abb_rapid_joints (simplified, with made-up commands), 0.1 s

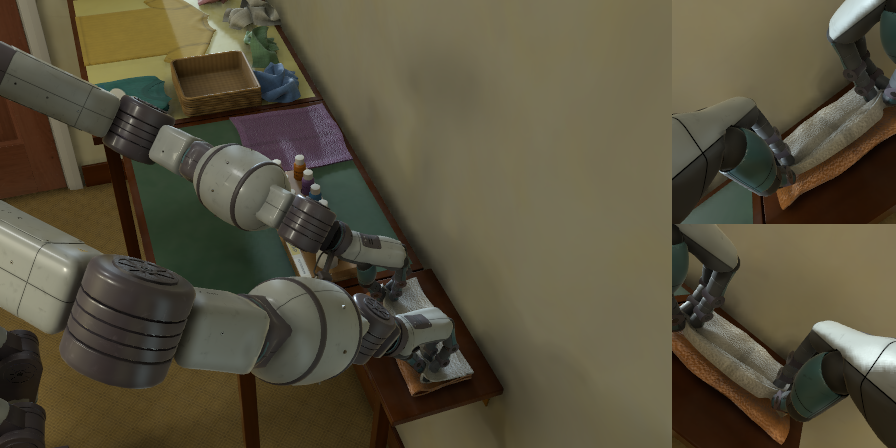R joints 117 54 -135 85 19 -15 89, 837 -421 48, 21 0 -98, 96 17 21, 1, tips 23 42 154, 31 65 155, 6 61 154. L joints 73 -2 -68 69 4 -68 61, 833 -244 45, 21 0 -98, -97 11 -21, 2, tips 22 -43 154, 30 -66 155, 6 -65 155. Torso joints 489. Base. Camera 379 -1128 1134, 26 68 -68, 94 -33 3
T_ROB_R: MoveAbsJ [117.4,53.9,-135.0,85.0,18.9,-14.6,89.4], v10, fine, tool0;
T_ROB_R: g_MoveTo 0.7;
T_ROB_R: Set_thumb [23.0,42.0,153.9];
T_ROB_R: Set_index [30.8,64.7,155.2];
T_ROB_R: Set_middle [6.1,61.5,153.6];
T_ROB_L: MoveAbsJ [73.5,-1.6,-67.6,68.9,3.6,-67.9,61.2], v10, fine, tool0;
T_ROB_L: g_MoveTo 2.0;
T_ROB_L: Set_thumb [21.9,-43.2,154.2];
T_ROB_L: Set_index [30.1,-65.8,155.3];
T_ROB_L: Set_middle [5.5,-65.3,154.8];
Set_torso [489.4];
Set_base [0.0,0.0,0.0];

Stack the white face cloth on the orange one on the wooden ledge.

T_ROB_R: MoveAbsJ [117.7,53.8,-135.4,85.0,19.6,-14.4,89.0], v20, fine, tool0;
T_ROB_R: g_MoveTo 0.0;
T_ROB_R: Set_thumb [23.2,64.1,146.4];
T_ROB_R: Set_index [29.3,50.3,149.3];
T_ROB_R: Set_middle [6.4,57.8,151.7];
T_ROB_L: MoveAbsJ [73.5,-1.6,-67.4,69.0,4.1,-68.0,61.0], v10, fine, tool0;
T_ROB_L: g_MoveTo 0.0;
T_ROB_L: Set_thumb [23.7,-65.1,146.7];
T_ROB_L: Set_index [29.0,-52.8,149.4];
T_ROB_L: Set_middle [6.1,-58.6,151.6];
Set_base [-0.2,0.0,0.0];
